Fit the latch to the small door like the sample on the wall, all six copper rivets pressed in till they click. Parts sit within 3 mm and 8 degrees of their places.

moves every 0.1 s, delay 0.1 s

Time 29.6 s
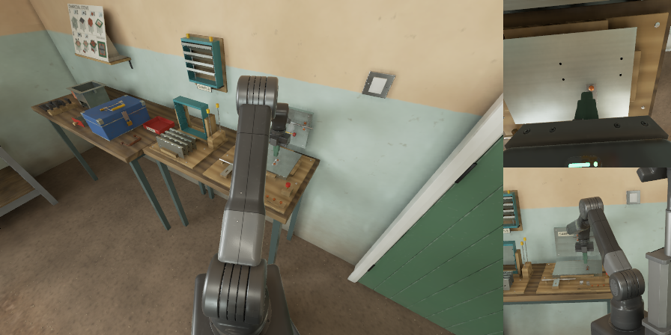C543 R530660446500600500585500447019e505552372

R450497488500500500529
R447499487
R447499487
R447499487
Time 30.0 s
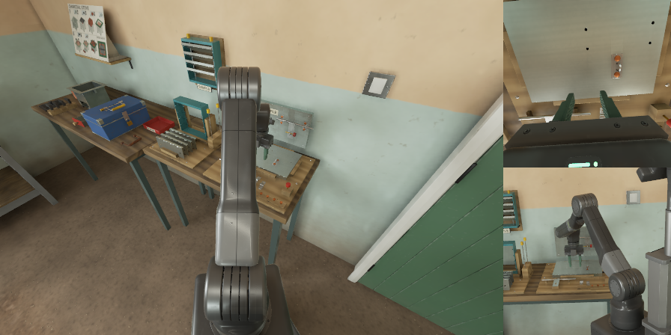C543 R508659441501600500585500447048e493546368

R447500487
R447501487
R450501487
R459502489
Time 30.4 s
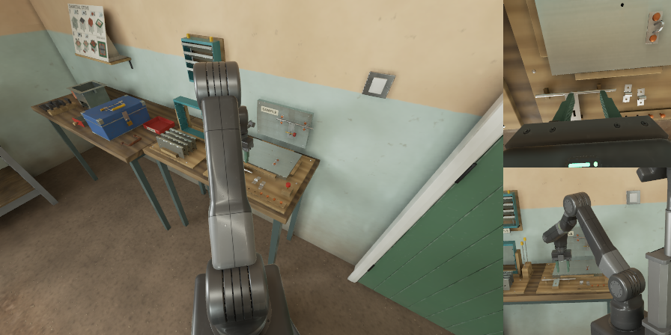C543 R486660436501600500585499447048e482543364

R470504493
R484504496
R495502498
hold
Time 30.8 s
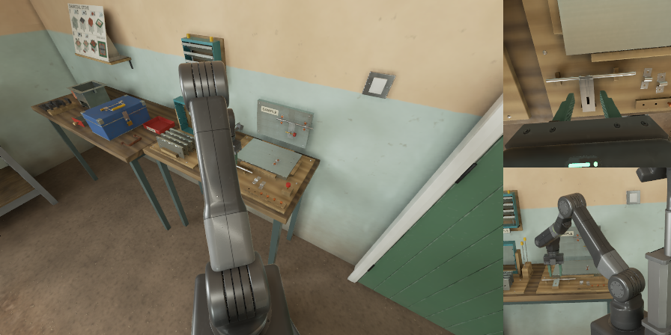C543 R478661434501600500585499447048e478543363

hold
hold
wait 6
R502503502
R504508504
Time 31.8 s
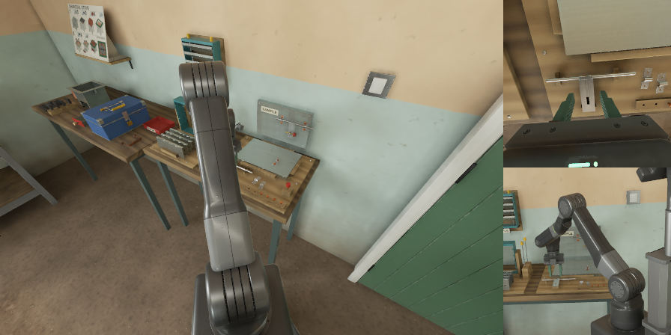C543 R478661435500600500585500447048e478543363

R503516504
R501521502
R500518500
R501511499
